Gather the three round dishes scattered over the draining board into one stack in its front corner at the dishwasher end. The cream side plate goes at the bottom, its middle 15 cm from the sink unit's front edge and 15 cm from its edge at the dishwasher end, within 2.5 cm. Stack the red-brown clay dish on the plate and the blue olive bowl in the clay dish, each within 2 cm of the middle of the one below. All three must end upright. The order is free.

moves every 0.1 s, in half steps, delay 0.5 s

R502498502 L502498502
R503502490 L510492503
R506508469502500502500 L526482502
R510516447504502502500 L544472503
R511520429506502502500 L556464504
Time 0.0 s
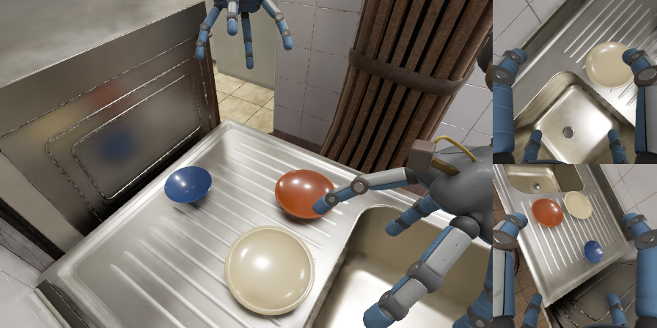C547 R493573416501570429401511510196t500390679i609500679m500609679r391500679e577560515 L543591288450584480430474566195t500610679i610500679m500390679r390500679e630566386

R513522415508502503500 L565458505
R515524407512504503500 L567456505
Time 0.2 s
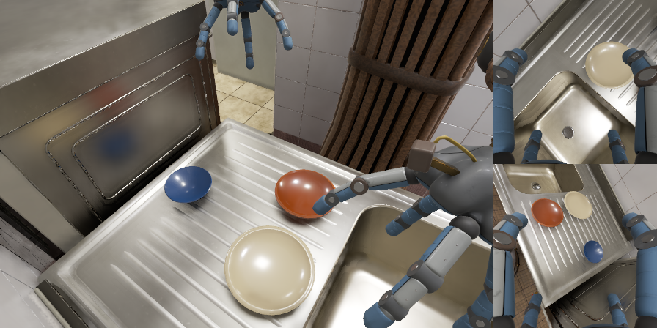C547 R494573415501570429401511510196t500390679i609500679m500609679r391500679e577560515 L543590289450584480430474566195t500610679i610500679m500390679r390500679e631566386

R515526403512504503500 L562460503
R514526401512504505500 L552464504
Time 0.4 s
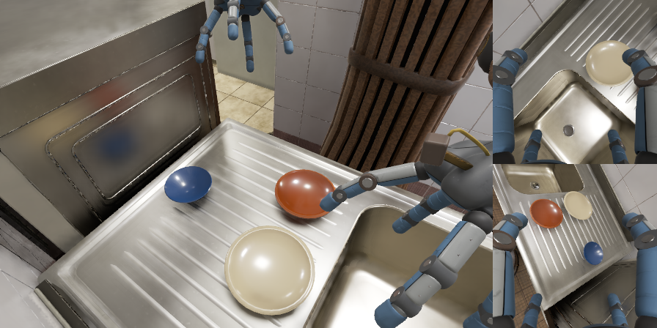C547 R494576408500572431401511511196t500390679i609500679m500609679r391500679e575561514 L549586289450584480430474566195t500610679i610500679m500390679r390500679e632566387

R514526401514504505500 L544470505
R515526403514504505500 L536476503
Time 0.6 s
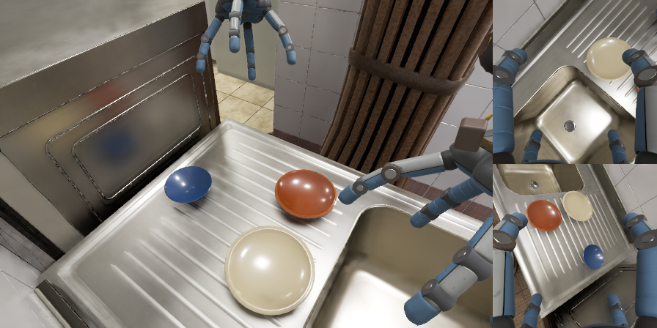C547 R496578398499575433401509512196t500390679i609500679m500609679r391500679e571562510 L556582289450584480430474566195t500610679i610500679m500390679r390500679e633566388

R515526403514504505500 L522484502
R515526403514504503500 L510492501
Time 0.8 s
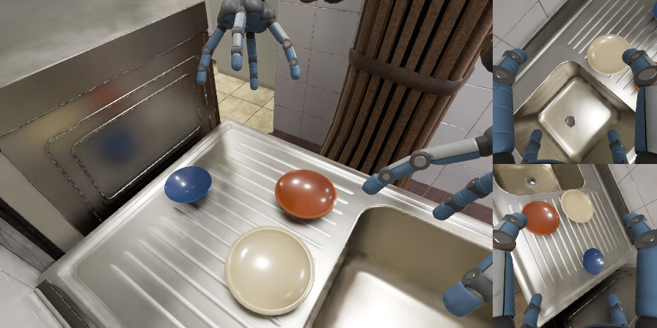C547 R496581390498577436401508513196t500390679i609500679m500609679r391500679e566564504 L561579289450584480430474566195t500610679i610500679m500390679r390500679e635567389

R515526403512504503500
R515526403512504505500
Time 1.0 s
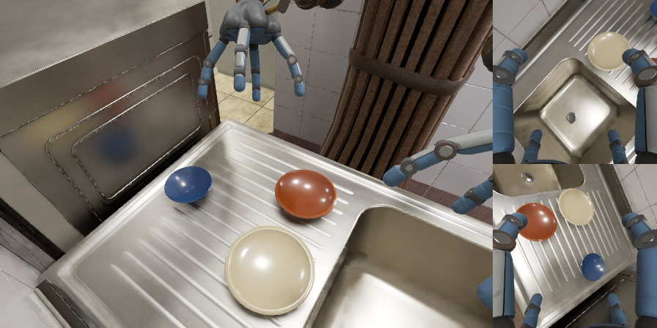C547 R498585376495581442401505516196t500390679i609500679m500609679r391500679e561566497 L567575290450584480430474566195t500610679i610500679m500390679r390500679e635567389

R515526403512504503500 L500498504
R513526403510504503500
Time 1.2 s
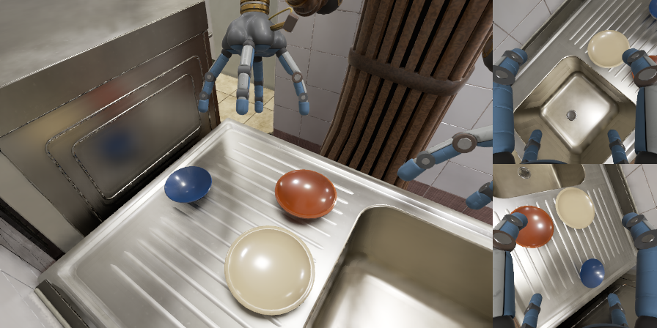C547 R499588365493584447402502517196t500390679i609500679m500609679r391500679e556567488 L569573290450584480430474566195t500610679i610500679m500390679r390500679e635567389

R513526405
R513526407502500502500
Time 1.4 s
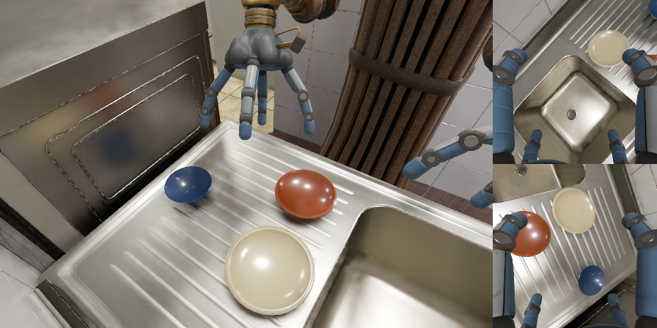C547 R500590357491586450402501519196t500390679i609500679m500609679r391500679e552567479 L569573290450584480430474566195t500610679i610500679m500390679r390500679e635567388

R513526413
R510522423
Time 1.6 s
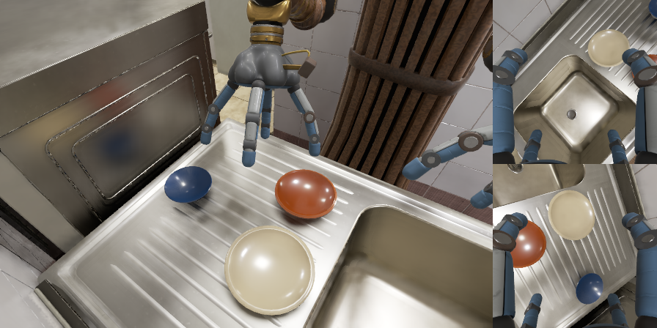C547 R502594343489589456402498521196t500390679i609500679m500609679r391500679e548566469 L569573290450584480430474566195t500610679i610500679m500390679r390500679e635567388

R509518435
R506514447
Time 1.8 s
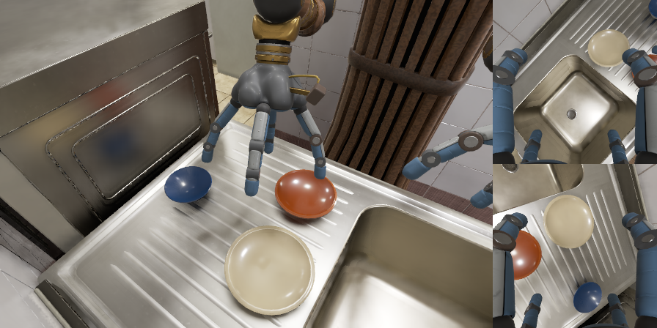C547 R503598332488590458402497521196t500390679i609500679m500609679r391500679e544564459 L569573290450584480430474566195t500610679i610500679m500390679r390500679e635567389

R506510467
R501504490
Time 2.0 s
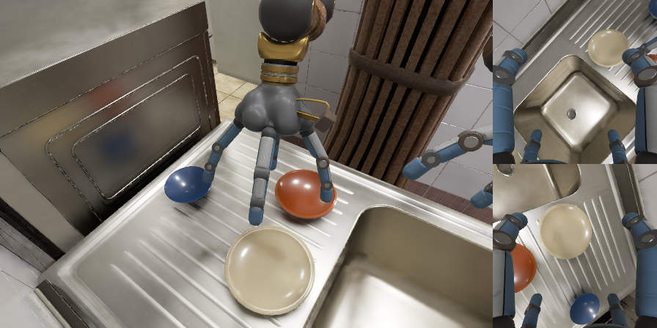C547 R504600325488590459402496521196t500390679i609500679m500609679r391500679e542562451 L569573290450584480430474566195t500610679i610500679m500390679r390500679e635567389

hold
hold
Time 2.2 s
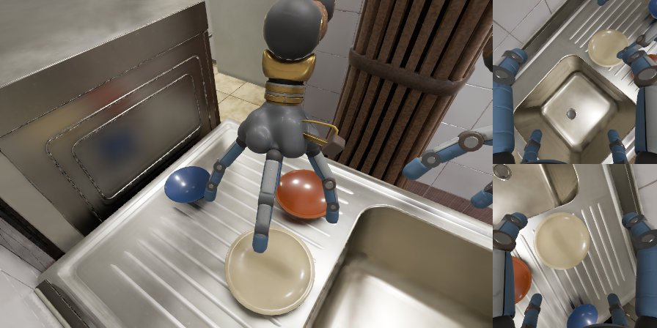C547 R505602317488590459402496521196t500390679i609500679m500609679r391500679e541559445 L569573290450584480430474566195t500610679i610500679m500390679r390500679e635567389

R500498504
hold
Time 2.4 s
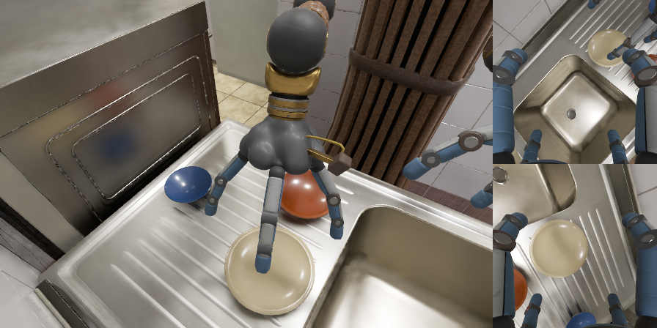C547 R506604312488590458402496521196t500390679i609500679m500609679r391500679e540558442 L569573290450584480430474566195t500610679i610500679m500390679r390500679e635567389

hold
R500496504 L500496504
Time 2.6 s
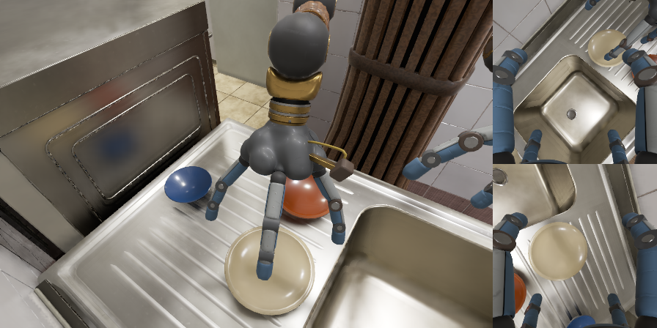C547 R506604312488590458402497521196t500390679i609500679m500609679r391500679e540558442 L569573290450584480430474566195t500610679i610500679m500390679r390500679e635567389

hold
hold
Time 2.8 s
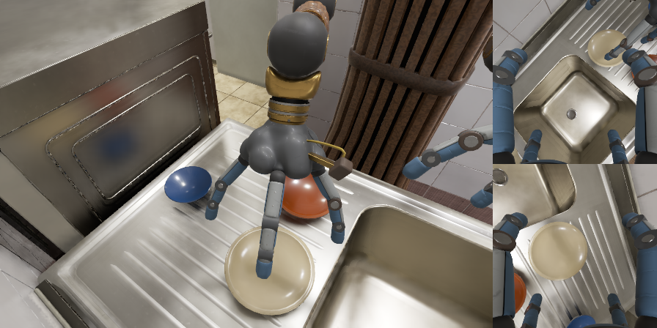C547 R506604312488590458402497521196t500390679i609500679m500609679r391500679e540558442 L569573290450584480430474566195t500610679i610500679m500390679r390500679e635567389

hold
hold
R500504502 L500504504
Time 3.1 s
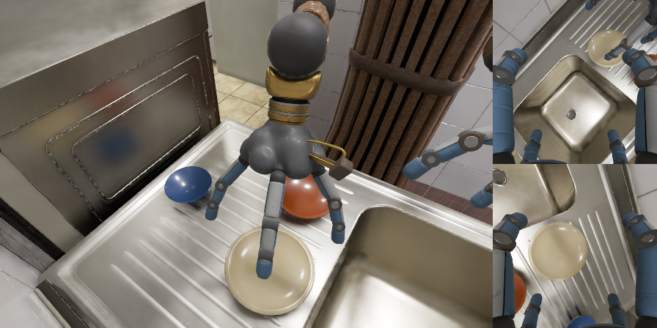C547 R506603312488590458402497521196t500390679i609500679m500609679r391500679e540558442 L569573290450584480430474566195t500610679i610500679m500390679r390500679e635567389

R500518502e502516494 L500518504e498518498
R500534504e502534494 L500534504e498536496
R500546504e500542496 L500546502e500544498
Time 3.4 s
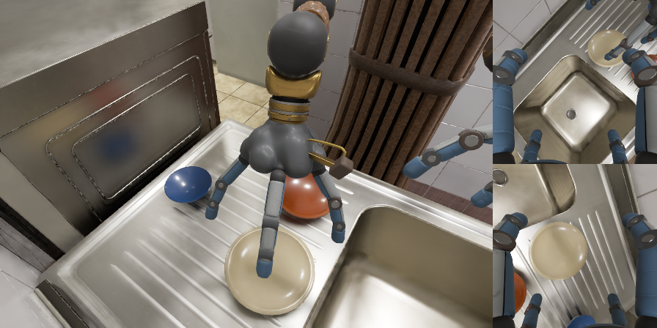C547 R506603312488590458402497521196t500390679i609500679m500609679r391500679e540558442 L569573290450584480430474566195t500610679i610500679m500390679r390500679e635567389

R498546502e500540496 L498548502e500542500
R500544502e500540496 L500544504e500542500
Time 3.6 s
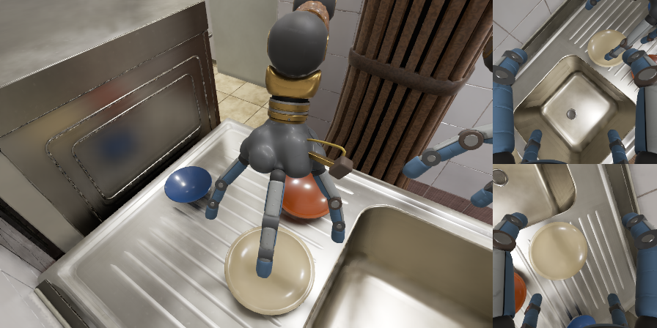C547 R506604312488590458402497521196t500390679i609500679m500609679r391500679e540558442 L569574290450584480430474566195t500610679i610500679m500390679r390500679e636567389

R500534504e498540496 L502532504e496542496
R500518504e498532494 L500518504e493534490
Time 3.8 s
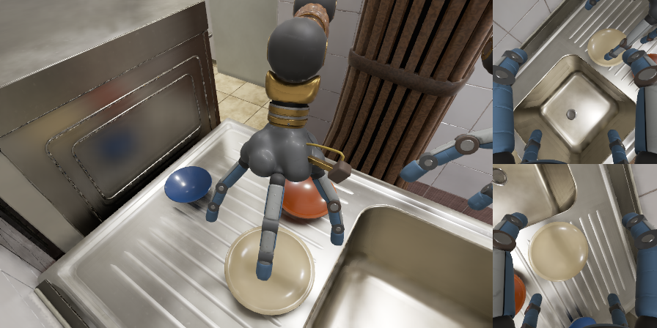C547 R506608313488590458402497521196t500390679i609500679m500609679r391500679e540562442 L570578290450584480429474566195t500610679i610500679m500390679r390500679e636570389

hold
hold
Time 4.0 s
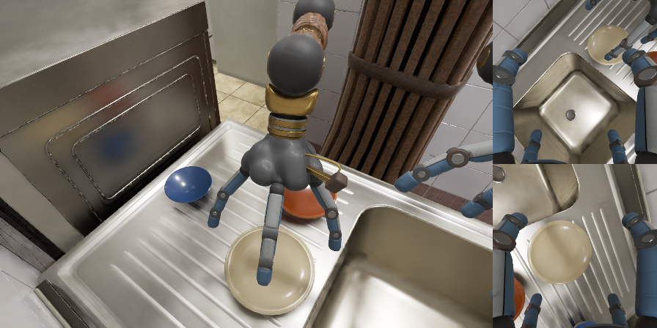C547 R506613312488590458402497521196t500390679i609500679m500609679r391500679e540567442 L569583290450584480430474566195t500610679i610500679m500390679r390500679e636575389

hold
hold
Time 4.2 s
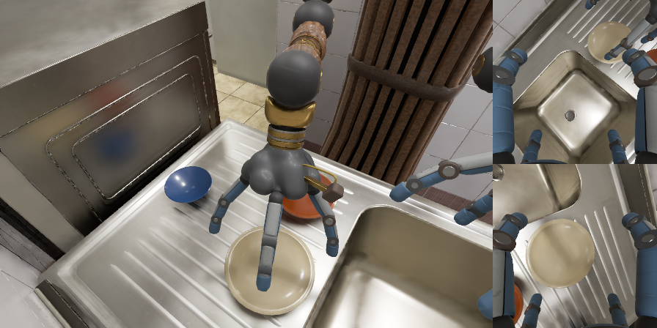C547 R506618312488590458402497521196t500390679i609500679m500609679r391500679e540571442 L569587290450584480430474566195t500610679i610500679m500390679r390500679e636580389

hold
R500516498512500497500
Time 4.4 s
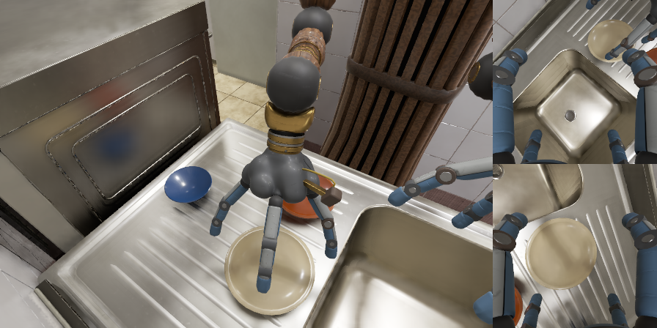C547 R506618312488590458402497521196t500390679i609500679m500609679r391500679e540573442 L569588290450584480430474566195t500610679i610500679m500390679r390500679e635582389

R498530494521500492500
R497532492527500492500
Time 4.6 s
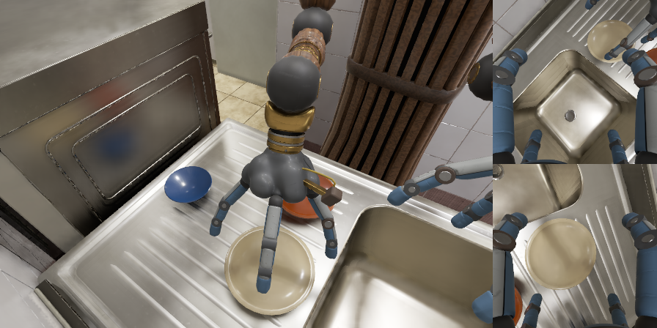C547 R506618312488590458402497521196t500390679i609500679m500609679r391500679e540573442 L569588290450584480430474566195t500610679i610500679m500390679r390500679e635582389

R496530494531500492500
R498526494531500492500
R498528496529502492500
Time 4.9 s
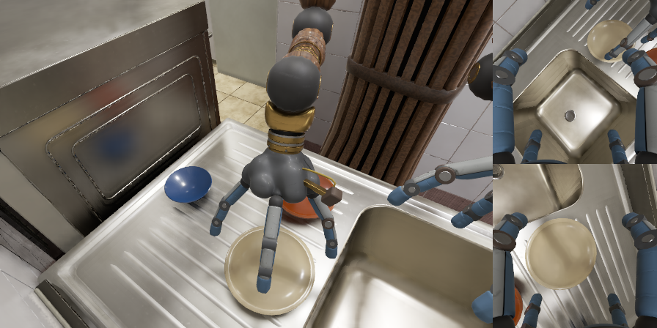C547 R506619313488590459402497521196t500390679i609500679m500609679r391500679e540572440 L569588290450584480430474566195t500610679i610500679m500390679r390500679e635582389

R498532496529502492500
R498538496525500492500
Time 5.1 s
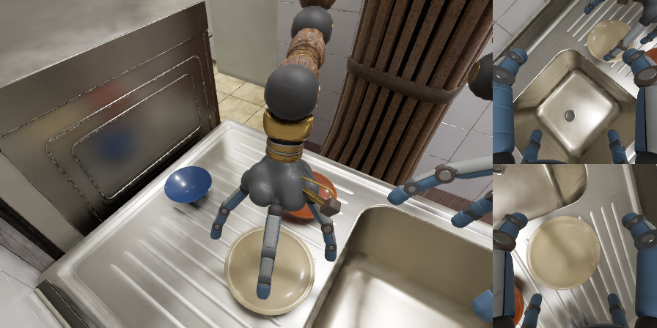C547 R506623312491594467402498521196t500390679i609500679m500609679r391500679e538569433 L569588290450584480430474566195t500610679i610500679m500390679r390500679e635582389

R498540500516500495500
R500542504
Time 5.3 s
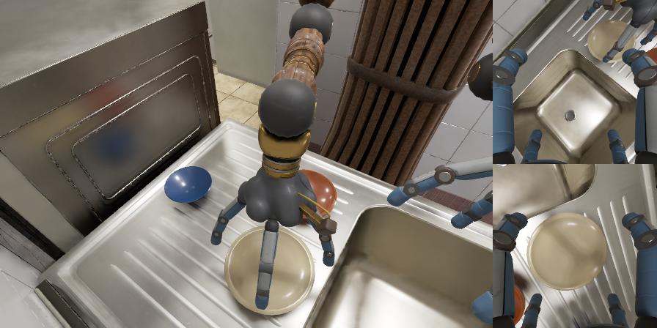C547 R505628311495598482402498520196t500390679i609500679m500609679r391500679e535564425 L569588290450584480430474566195t500610679i610500679m500390679r390500679e635582389

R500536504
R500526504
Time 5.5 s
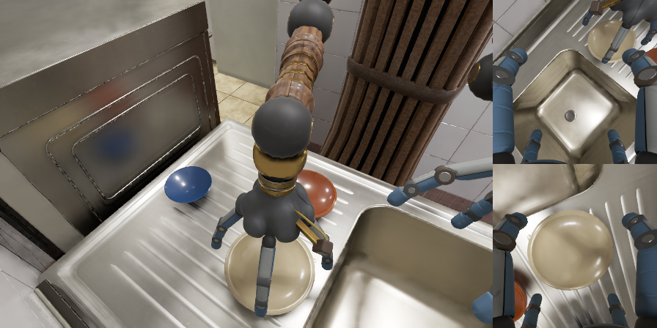C547 R505632310498600493402499521196t500390679i609500679m500609679r391500679e533557416 L569588290450584480430474566195t500610679i610500679m500390679r390500679e636582389

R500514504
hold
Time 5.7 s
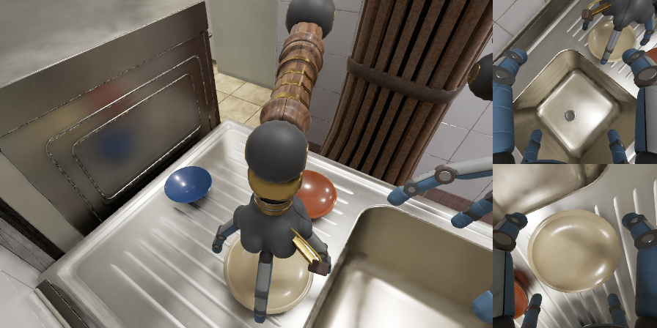C547 R505636310500600500402500521196t500390679i609500679m500609679r391500679e531552410 L569588290450584480429474566195t500610679i610500679m500390679r390500679e636582389

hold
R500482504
